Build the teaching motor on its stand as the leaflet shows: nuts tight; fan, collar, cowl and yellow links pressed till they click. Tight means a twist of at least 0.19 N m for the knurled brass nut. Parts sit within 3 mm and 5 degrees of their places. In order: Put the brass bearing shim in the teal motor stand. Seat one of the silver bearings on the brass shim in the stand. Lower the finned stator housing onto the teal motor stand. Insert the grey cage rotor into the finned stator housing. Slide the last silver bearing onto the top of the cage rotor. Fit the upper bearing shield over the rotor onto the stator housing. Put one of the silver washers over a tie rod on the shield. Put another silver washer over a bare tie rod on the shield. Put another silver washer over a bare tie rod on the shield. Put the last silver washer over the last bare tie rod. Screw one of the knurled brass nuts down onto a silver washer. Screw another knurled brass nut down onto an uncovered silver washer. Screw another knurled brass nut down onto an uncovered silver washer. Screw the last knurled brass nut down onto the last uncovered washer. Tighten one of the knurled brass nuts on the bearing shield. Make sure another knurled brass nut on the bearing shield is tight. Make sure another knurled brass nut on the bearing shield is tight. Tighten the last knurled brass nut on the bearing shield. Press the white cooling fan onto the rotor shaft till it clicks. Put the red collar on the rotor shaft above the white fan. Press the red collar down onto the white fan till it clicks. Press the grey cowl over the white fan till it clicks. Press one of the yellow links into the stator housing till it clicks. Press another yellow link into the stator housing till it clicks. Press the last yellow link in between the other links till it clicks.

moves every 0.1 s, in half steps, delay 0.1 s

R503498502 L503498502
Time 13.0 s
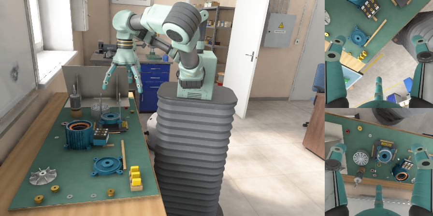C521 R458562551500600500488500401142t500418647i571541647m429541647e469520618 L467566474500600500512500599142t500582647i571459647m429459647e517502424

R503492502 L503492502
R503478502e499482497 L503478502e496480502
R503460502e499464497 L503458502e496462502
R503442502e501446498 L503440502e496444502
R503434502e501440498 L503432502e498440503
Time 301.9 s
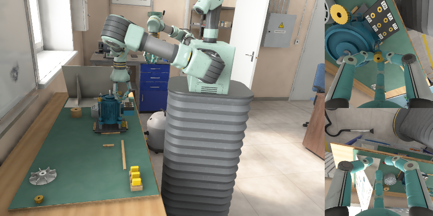C521 R488566629500600499489499401031t500477647i520512646m480512647e545527665 L454596522500600500600500507017t500516645i511487646m484496645e464512456

L501496498500538500500t499483491i482525483m530501483
L501496498500528500500
L503496499500522500500t499483491i482526483m531499483
L502498497500500500500t499483491i483527483
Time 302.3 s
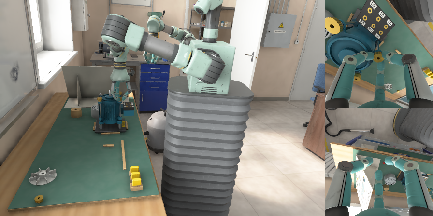C521 R488566629500600499489499401031t500477647i520512646m480512647e545527665 L454596522501600500599499486017t500516645i512487646m484496645e464512456

hold
Lt499483491i483528482m531498483
L503498499
hold
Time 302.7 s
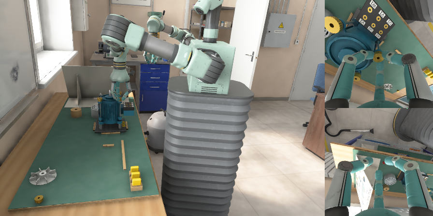C521 R488566629500600499489499401031t500477647i520512646m480512647e545527665 L453596521501600500599499488017t500516645i514489646m486495645e464512456

Lt499484491i481525482m529500484
Lt500492496i489511493m515501493
Lt500501500i500500501m500500501
Lt500502500i501500500m499499500
Lt500502500i503500500m499498500
Lt500503500i504500500m499497499
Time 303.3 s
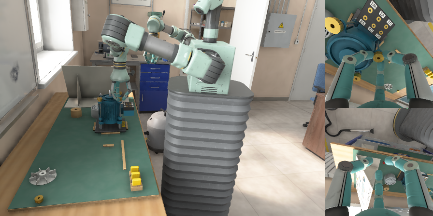C521 R488566629500600499489499401031t500477647i520512646m480512647e545527665 L453596522501600500599499488022t500518645i515487646m482495646e464512457

Lt500502500i503499500
Lt500501500
Lm500498500
L502486497
L502468497
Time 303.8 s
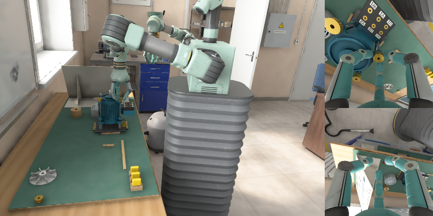C521 R488566629500600499489499401031t500477647i520512646m480512647e545527665 L453596522501600500599499488025t500520645i517487646m481492645e464512457

L502452497m500501500
L504444498t500501500i501501500m499499500
L504454498t500502501i502501500m499498501
L504470498i502501500m499497501
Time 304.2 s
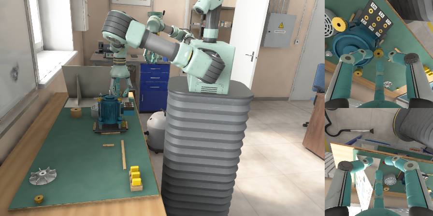C521 R488566629500600499489499401031t500477647i520512646m480512647e545527665 L453590522500600500599499488026t500520645i518486646m481492645e465508456

Lt500502501i502501500
hold
Lm499499500
hold
